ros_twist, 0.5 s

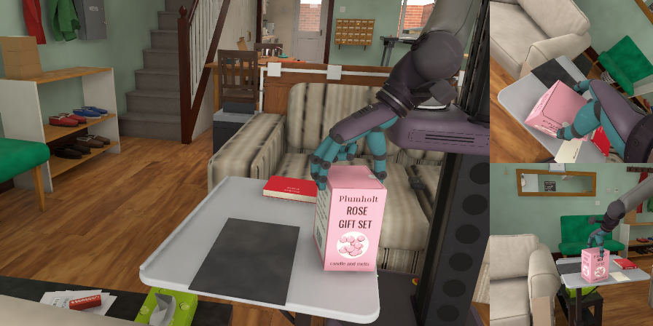R 262 528 451, 1 0 -100, 97 23 1, 81, tips 15 -2 124, 24 94 126, 6 94 125, -10 40 65, -21 39 59. Camera 299 1162 698, 21 -92 -34, -97 -23 2

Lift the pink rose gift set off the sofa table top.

twist: {linear: {x: -0.008, y: -0.011, z: 0.046}, angular: {x: 0.01, y: 0.00, z: -0.11}}
gripper: {position: 0.065}
thumb: {thumb_x: 0.000, thumb_y: 0.019, thumb_z: -0.002}
index: {index_x: -0.001, index_y: -0.008, index_z: 0.000}
middle: {middle_x: 0.000, middle_y: -0.010, middle_z: -0.002}
ring: {ring_x: 0.000, ring_y: 0.000, ring_z: -0.008}
little: {little_x: 0.001, little_y: 0.001, little_z: -0.005}
